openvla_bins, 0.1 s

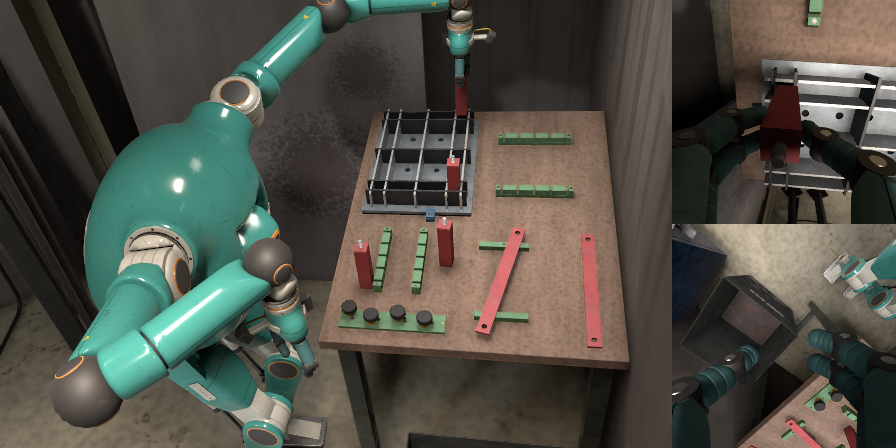R -62 222 1242, 14 71 69, -53 -54 66, 39, tips 0 -29 146, 12 27 147, -12 27 147. L 313 -366 1871, 14 67 73, -17 74 -64, 22, tips 0 18 145, 12 -21 146, -12 -20 146. Base. Camera 1267, -14 -71 -69

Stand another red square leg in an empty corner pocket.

128 128 128 128 128 128 80 128 128 128 128 128 128 128 128 128 128 128 129 128 128 128 14 128 128 128 128 128 128 128 128 128 128 128 128
